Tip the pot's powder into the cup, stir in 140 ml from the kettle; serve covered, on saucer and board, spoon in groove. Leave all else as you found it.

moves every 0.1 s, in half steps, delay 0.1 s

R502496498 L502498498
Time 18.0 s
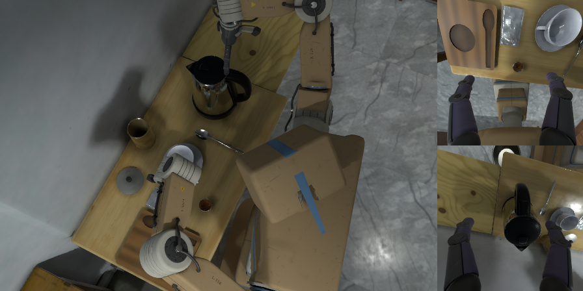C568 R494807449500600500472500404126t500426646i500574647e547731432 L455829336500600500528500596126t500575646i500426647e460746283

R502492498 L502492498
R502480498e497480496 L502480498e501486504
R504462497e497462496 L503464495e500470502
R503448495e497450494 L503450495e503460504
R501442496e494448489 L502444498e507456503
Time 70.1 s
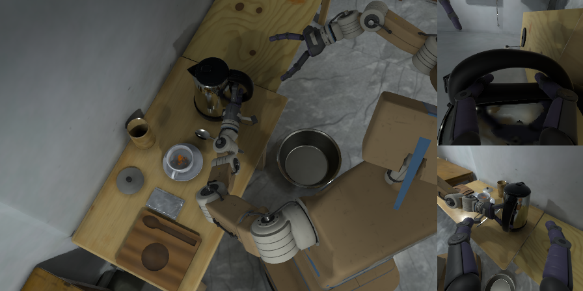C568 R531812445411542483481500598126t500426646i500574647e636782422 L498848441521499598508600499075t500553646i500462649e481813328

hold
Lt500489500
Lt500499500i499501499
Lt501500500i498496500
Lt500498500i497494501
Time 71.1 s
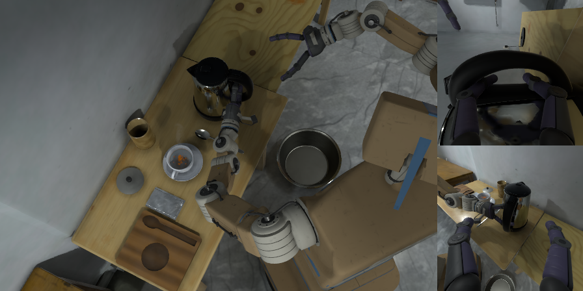C568 R531812445411542483481500598126t500426646i500574647e636782422 L498848441521500598507600498044t500531646i500470646e480813328

L499494494t500499500i500506498
L496496478t500502501i501503499
L492498459500498502500t500503501i501499500e475496476
L490500439500496500500e466496462
L489500433
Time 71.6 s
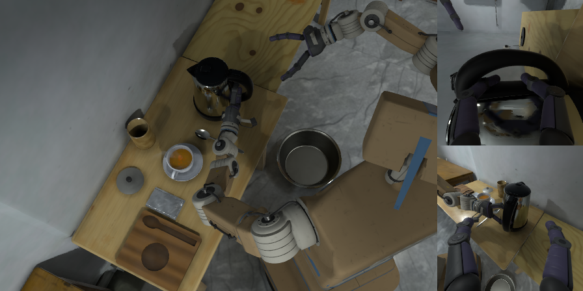C568 R531812445411542483481500598126t500426646i500574647e636782422 L497847436520500598506600498038t500528646i500474644e475812322

L492500436500498500500
L495500450
L498500470
L500496490502500500500
hold
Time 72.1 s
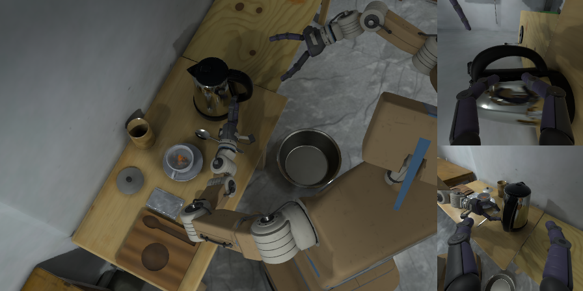C568 R531812445411542483481500598126t500426646i500574647e636782422 L495848424518501598507600498040t500529647i500473644e470811314

hold
Lt500503501i500497501
Lt500513503i500487504
Lt500525503i500471505
Lt500536500i500461502
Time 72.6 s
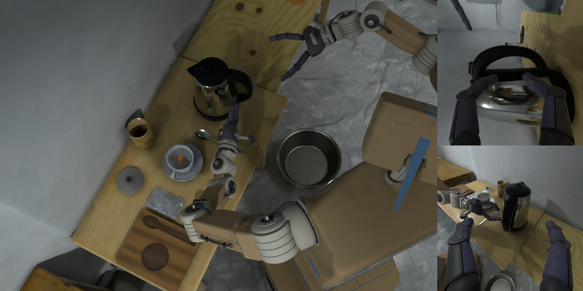C568 R531812445411542483481500598126t500426646i500574647e636782422 L495848424518500598507600498048t500533648i500469646e470812314

Lt500530497
Li500480497
Lt500510497
hold
hold
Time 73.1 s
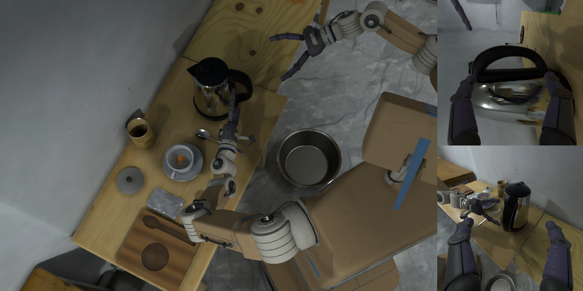C568 R531812445411542483481500598126t500426646i500574647e636782422 L495848424518500598507600498126t500574646i500427647e470812314

L500496490491502504500t500494500i500505499
L498496478479504508500t500486500i500512499
L494496467466506513500
L494496456454508517500t500490500i500511500
L495494452448510518500t500493500i500512500
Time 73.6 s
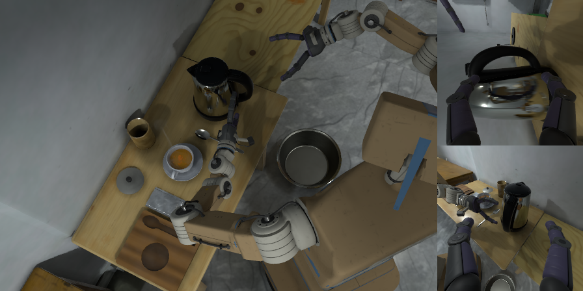C568 R531812445411542483481500598126t500426646i500574647e636782422 L494848420520515597502599484110t500563646i500437647e462804311

L497494452447512518500t500495500i500512500
L497496452445512519500t500495500i500512500e463412507
L495496450445512521500t500494500i500512496e474416523
L493496452445512521500t500493500i500512491
L493498452443510519500t500492500i500514485
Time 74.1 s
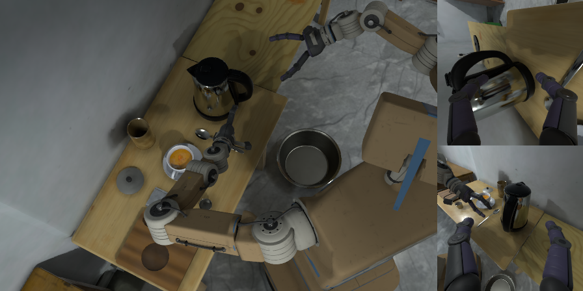C568 R531812445411542483481500598126t500426646i500574647e636782422 L493849407521560577482580442083t500554646i500455646e451783309

L493498454445510519500t500492498i500511488
L493496454443510519500t500491495i500511493
L496498456445510519500t500491491i500510497
L496502460447508520500t500490488i500506499
L499510465449508520500t500489489i500505500
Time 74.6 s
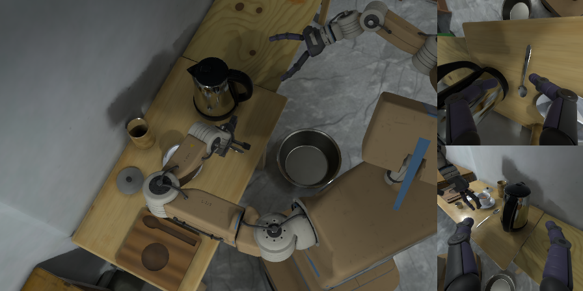C568 R530812445411542483481500598126t500426646i500574647e636782422 L490850394513592538464540416050t500540641i500474631e453768324

L505518475452508517500t500491493i500504500
L514538497462506513500t500493497i500503500
L520556519473504509500t500495499
L519558527485502507500t500495500
L517546527t500496499i500502499
